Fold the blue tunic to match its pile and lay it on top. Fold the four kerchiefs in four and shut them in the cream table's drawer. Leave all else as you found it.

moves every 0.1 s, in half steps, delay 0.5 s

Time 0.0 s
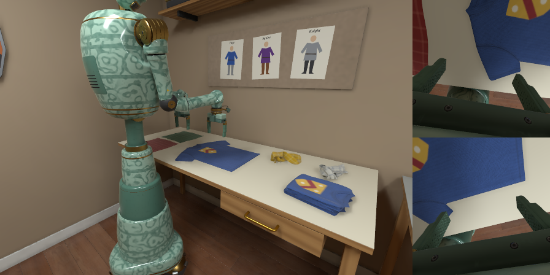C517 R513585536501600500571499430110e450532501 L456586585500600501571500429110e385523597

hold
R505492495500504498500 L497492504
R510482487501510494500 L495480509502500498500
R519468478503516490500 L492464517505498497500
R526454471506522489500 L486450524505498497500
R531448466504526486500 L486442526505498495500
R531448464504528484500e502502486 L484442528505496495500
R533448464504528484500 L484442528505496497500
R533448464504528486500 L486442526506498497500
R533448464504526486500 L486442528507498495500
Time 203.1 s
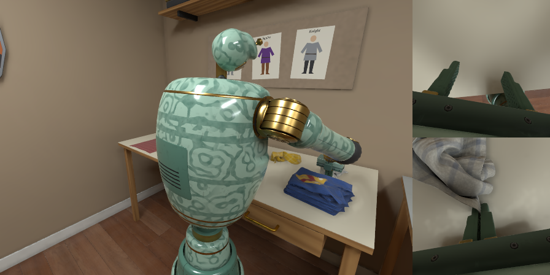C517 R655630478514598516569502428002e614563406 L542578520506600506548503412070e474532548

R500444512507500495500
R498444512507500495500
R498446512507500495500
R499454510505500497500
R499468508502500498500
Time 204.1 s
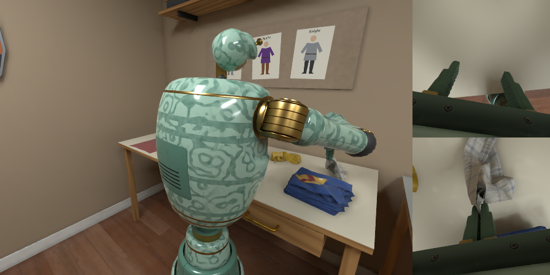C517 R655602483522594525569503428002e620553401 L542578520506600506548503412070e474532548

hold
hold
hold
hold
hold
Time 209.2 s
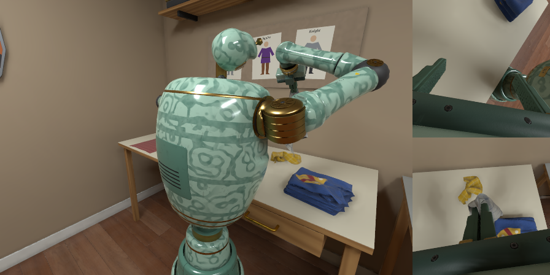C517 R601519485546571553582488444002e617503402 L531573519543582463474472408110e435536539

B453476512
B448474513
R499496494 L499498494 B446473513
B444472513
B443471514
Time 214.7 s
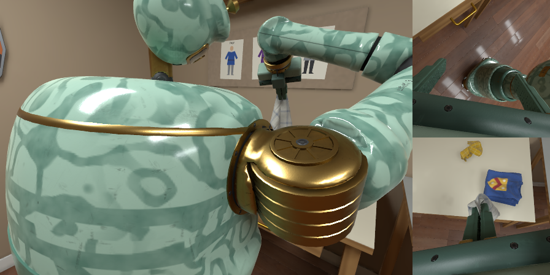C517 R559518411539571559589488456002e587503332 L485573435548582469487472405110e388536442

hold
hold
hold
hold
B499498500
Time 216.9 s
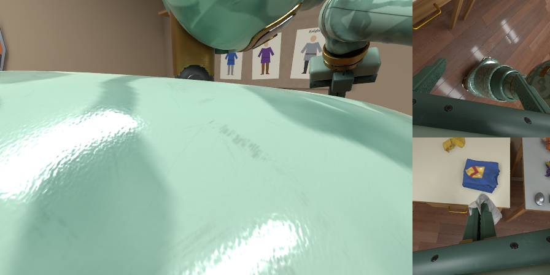C517 R576518368538571559589488456002e604503289 L502573392548582469487472405110e404536399

hold
hold
L506510501506500501500
L511524508514502502493
L517538510522504501500
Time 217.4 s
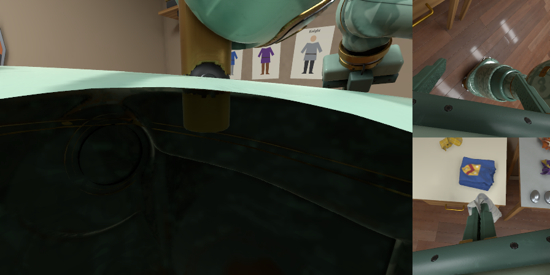C517 R578518363538571559589488457002e606503283 L504573387548582469487472405110e406536393

L521546511530504502490
L523550511532502502500
L524550514532502502495
L524550514532504502500
L524550516532504502495
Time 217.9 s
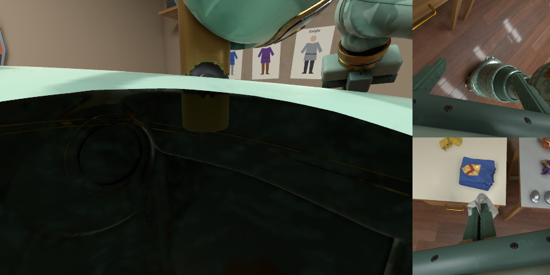C517 R578518362538571559589488456002e606503283 L506577388547584475486479403103e409538395

L524550514532504502500
L522550513532504502495
L522548513532502502500
L524548514532502502495
L524548514532504502500
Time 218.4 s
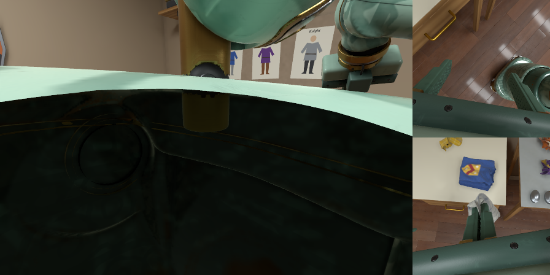C517 R578518362538571559589488456002e606503283 L512589391545589497483505401093e415544397

L522548513532504502495
L522548515532502502500
L524550516532504502495
L525552520532506502500
L525554522530506502495
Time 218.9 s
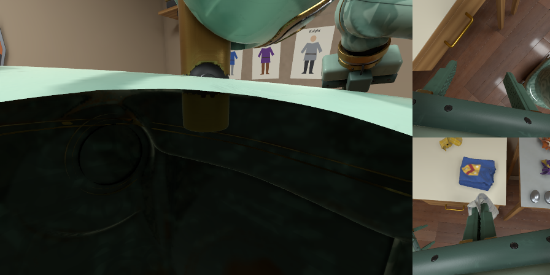C517 R578518362538571559589488456002e606503283 L520604396543587524479536409078e426557399

L529558526528510500500
L530562530528512500495e526526489
L530566532529514498500
L531566535527514498494
L531566535526514500500
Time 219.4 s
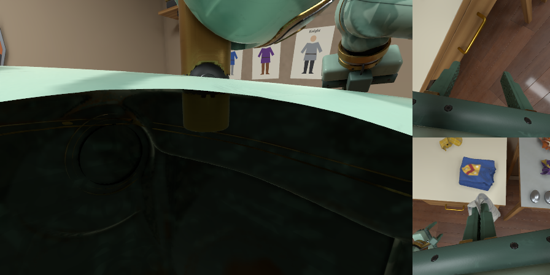C517 R578518362538571559589488456002e606503283 L527618401544577547475560424063e435569395

L530564532526514500500
L523552525520512499500
L515536520514508498500
L507520511508504499500
L501506504502502500497
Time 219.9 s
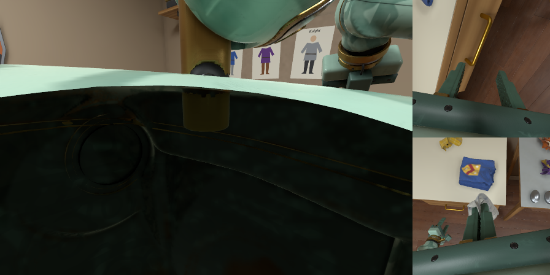C517 R578518362538571559589488456002e606503283 L535634408550564558469576443052e441575392

L500500502500500500497
hold
hold
hold
hold
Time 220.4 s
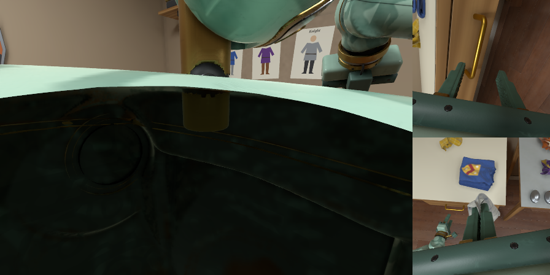C517 R578518362538571559589488456002e606503283 L541646414556553564465585460052e448581389

hold
L498498502
hold
hold
hold
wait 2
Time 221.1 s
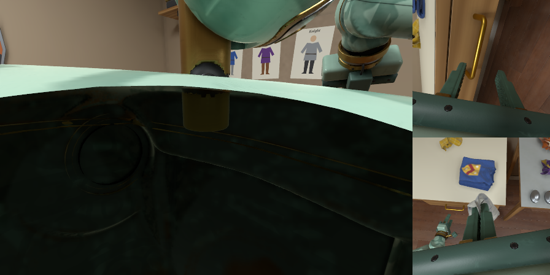C517 R578518362538571559589488456002e606503283 L541646414556553564465585460049e448581389

L505502505
L510506512500500500493
L516510516
L521512521500500500490e530498502
L523514525
L523514525500500500497
L523514523
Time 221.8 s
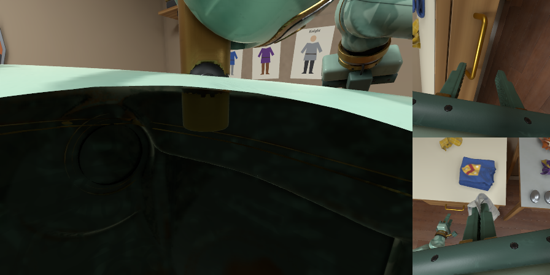C517 R578518362538571559589488456002e606503283 L542647416556553564465585460047e449581389

L523516523
L521518523
L519516523
L516512518
L510508512
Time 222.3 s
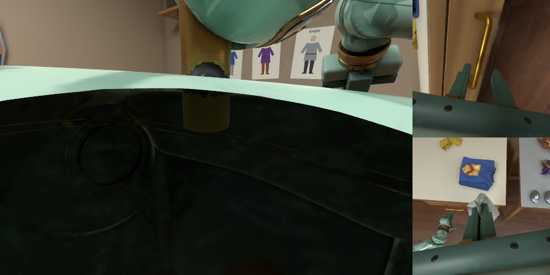C517 R578518362538571559589488456002e606503283 L548650422556553564465585460034e455581388

L505504507
hold
hold
hold
L498498500500500500488
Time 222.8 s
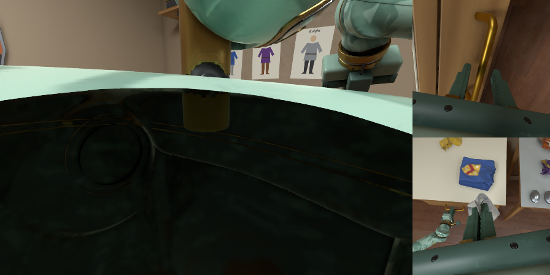C517 R578518362538571559589488456002e606503283 L553655428556553564465585460034e465583386

hold
hold
hold
L500500498500500500489
hold
hold
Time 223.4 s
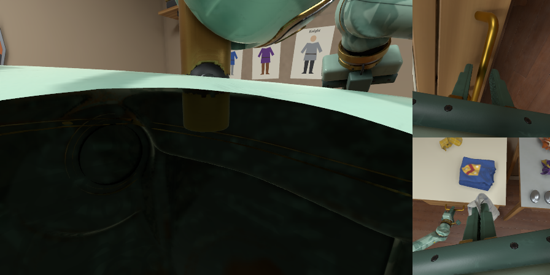C517 R578518362538571559589488456002e606503283 L554655429556553564465585460022e465583385

hold
L498502498500500500494
L498502498500500500494
L498502498500500502494
hold
hold
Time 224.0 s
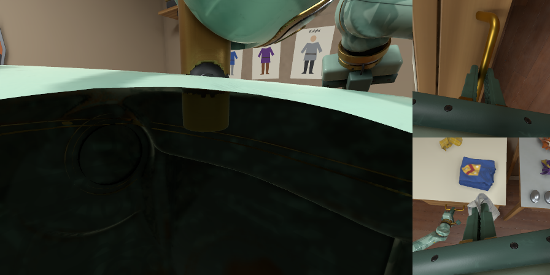C517 R578518362538571559589488456002e606503283 L554655429556553564465585460012e465583385

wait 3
L499502496
L497502494
L493502491
L490502488
L486502484
L485502480
L481502477
L479502475
L476502470
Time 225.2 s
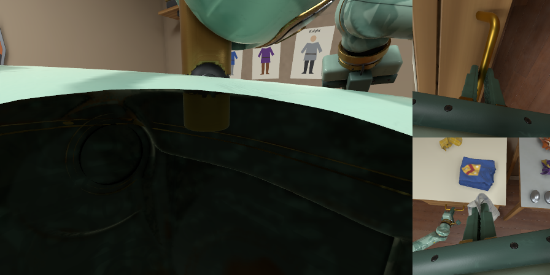C517 R578518363538571559589488456002e606503283 L553655429556553564465585460012e464583386

L471502466
L467502461
L467502461
L465502461
L465502461
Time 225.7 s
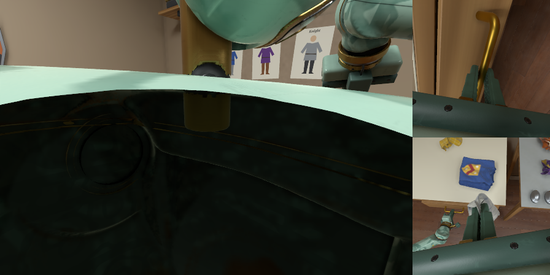C517 R578518362538571559589488456002e606503283 L550655425556553564465585460012e459584386

L465502459
L465502459
L465502461
L467502461
L465502461
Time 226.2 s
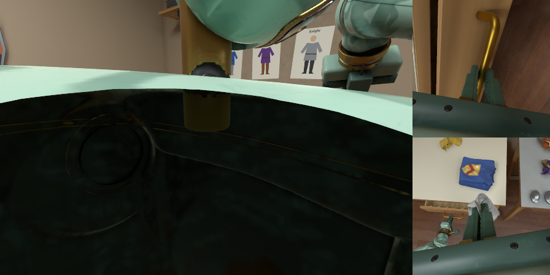C517 R578518362538571559589488456002e606503283 L542655416556553564466585460012e451586385

L465502459
L465502459
L465504459
L463504459
L463504459
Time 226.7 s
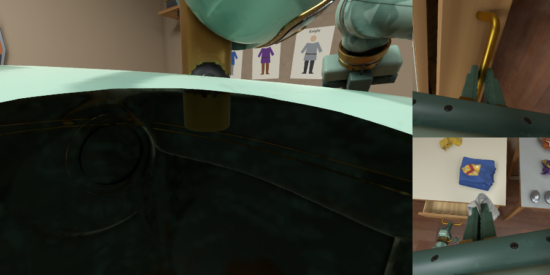C517 R578518362538571559589488456002e606503283 L535655407556553564466585460012e443587382

L465504461
L465504461
L463504459
L463504459
L463504460
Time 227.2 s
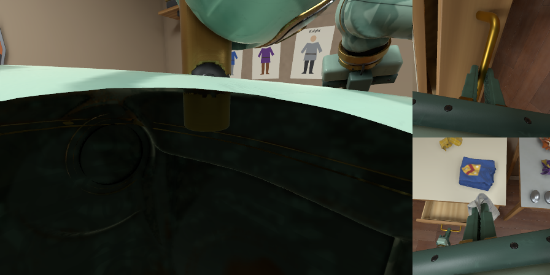C517 R578518362538571559589488456002e606503283 L527655399556552564466585460012e437588380

L465504461
L467504463
L471504466
L474504472
L479504477
